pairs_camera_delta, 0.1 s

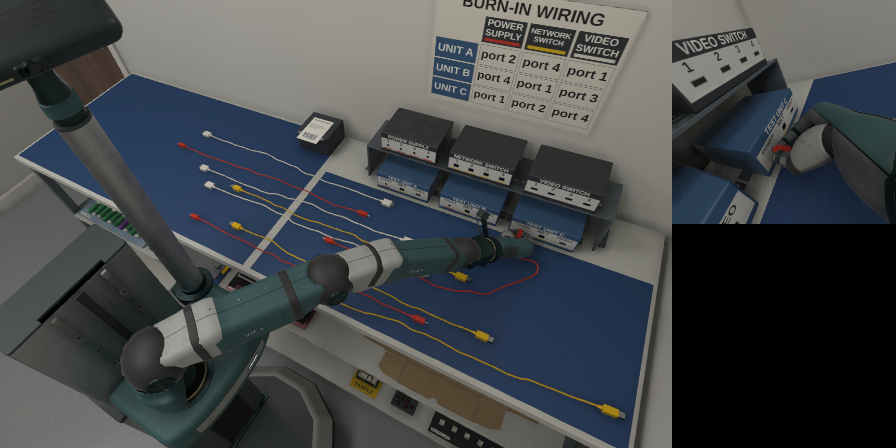R 485 24 1106, 40 -35 85, 89 36 -28, 0, tips 14 40 123, 15 62 127, 7 45 63. Base. Camera 1819, -10 -61 -78

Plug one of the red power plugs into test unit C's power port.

position x=-3 y=-7 z=+7 rotation rx=-0.1 ry=-0.5 rz=-0.6 thumb thumb_x=+4 thumb_y=+25 thumb_z=-12 index index_x=+7 index_y=-37 index_z=-17 middle middle_x=+0 middle_y=+0 middle_z=+0 | base forward=+0 left=+0 turn_left=+0.0
